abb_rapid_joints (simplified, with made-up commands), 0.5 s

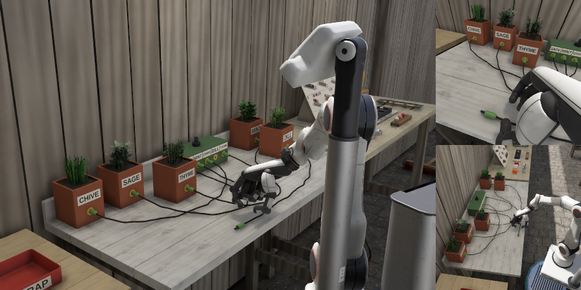R joints 32 -3 125 32 73 -88, 475 -37 889, -14 44 -89, 95 30 0, 23, tips 23 36 154, 24 98 157, 8 62 105, -14 57 94, -31 55 85. Torso joints 350. Base. Camera -609 769 1573, 80 -51 -33, -54 -84 0
MoveAbsJ [32.3,-3.1,125.2,31.8,73.1,-88.4], v10, fine, tool0;
g_MoveTo 22.7;
Set_thumb [23.2,35.7,154.3];
Set_index [23.6,97.7,156.5];
Set_middle [8.5,61.6,104.9];
Set_ring [-14.0,56.9,93.9];
Set_little [-30.6,55.1,84.7];
Set_torso [350.4];
Set_base [0.0,0.0,0.0];

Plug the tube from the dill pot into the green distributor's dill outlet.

MoveAbsJ [29.8,-4.8,133.8,40.1,66.1,-93.0], v150, fine, tool0;
g_MoveTo 13.6;
Set_thumb [24.1,42.0,154.3];
Set_index [24.4,91.5,156.6];
Set_middle [8.4,61.7,104.4];
Set_ring [-14.1,57.2,93.2];
Set_little [-29.8,55.4,84.1];
